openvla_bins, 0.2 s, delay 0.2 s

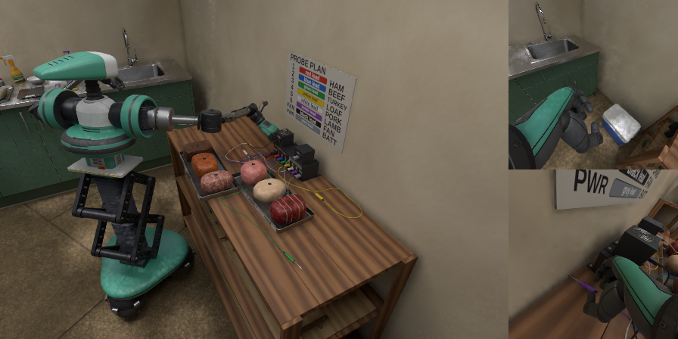R 120 -174 1727, 27 64 72, 75 33 -58, 12, tips 17 28 106, 17 66 108, 6 44 74, -10 40 66, -21 39 60. L -803 -495 1863, 59 63 50, 12 54 -83, 11, tips 18 -29 106, 17 -66 108, 6 -44 74, -10 -40 66, -22 -40 59. Base. Camera 905, 0 -82 -57

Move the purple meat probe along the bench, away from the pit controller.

128 129 129 128 128 128 31 128 128 128 128 128 128 128 128 128 128 128 128 128 128 128 128 128 128 128 128 128 30 128 128 128 128 128 128 128 128 128 128 128 128 128 128 128 128 128 128
